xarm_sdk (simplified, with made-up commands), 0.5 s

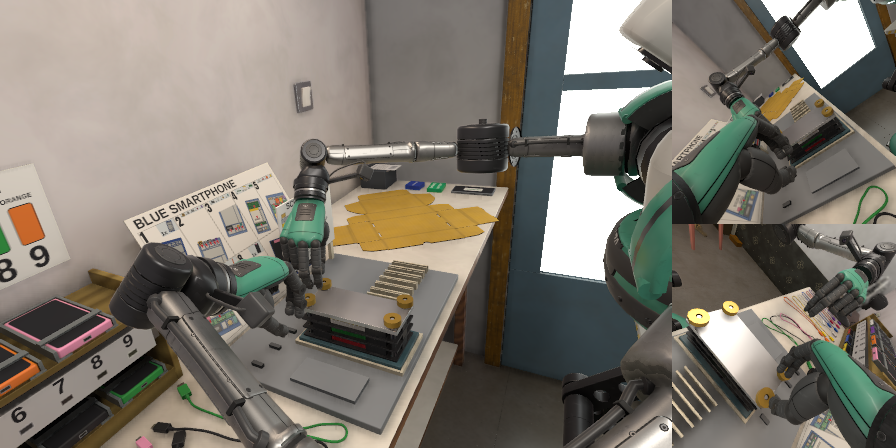R 565 29 130, 1 1 -100, -31 95 1, 35, tips 15 21 124, 24 71 125, 6 72 125, -10 40 66, -21 39 60. L 505 201 166, 0 -35 -94, 1 94 -35, 17, tips 15 -31 125, 23 -63 125, 6 -63 125, -10 -41 66, -21 -39 59. Base. Camera 198 558 494, 47 -79 -38, -87 -48 -9
right.set_servo_cartesian([565.2, 29.2, 129.7, 179.5, 0.6, -162.2])
right.set_gripper_position(313)
right.move_thumb(14.9, 21.3, 124.3)
right.move_index(23.5, 71.3, 125.0)
right.move_middle(6.2, 71.9, 125.2)
right.move_ring(-10.2, 40.1, 65.8)
right.move_little(-21.2, 39.2, 59.5)
left.set_servo_cartesian([505.5, 200.6, 166.1, -159.7, 0.4, 179.4])
left.set_gripper_position(149)
left.move_thumb(14.9, -30.8, 124.5)
left.move_index(23.2, -62.6, 125.3)
left.move_middle(6.1, -62.8, 125.2)
left.move_ring(-9.6, -40.6, 66.0)
left.move_little(-21.4, -39.5, 59.5)
base.move(0.0, 0.0, 0.0)

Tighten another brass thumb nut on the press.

right.set_servo_cartesian([565.0, 11.7, 122.9, 179.7, 0.5, -143.4])
right.set_gripper_position(316)
right.move_thumb(15.0, 21.1, 124.3)
right.move_middle(6.1, 71.2, 125.2)
right.move_ring(-10.3, 40.4, 65.4)
right.move_little(-21.1, 39.0, 59.5)
left.set_servo_cartesian([505.4, 200.6, 166.2, -159.6, 0.4, 179.4])
left.set_gripper_position(151)
left.move_thumb(15.0, -30.6, 124.6)
left.move_middle(6.1, -62.3, 125.1)
left.move_ring(-9.7, -39.9, 65.4)
left.move_little(-21.7, -39.8, 59.3)
base.move(0.2, -0.1, 0.0)
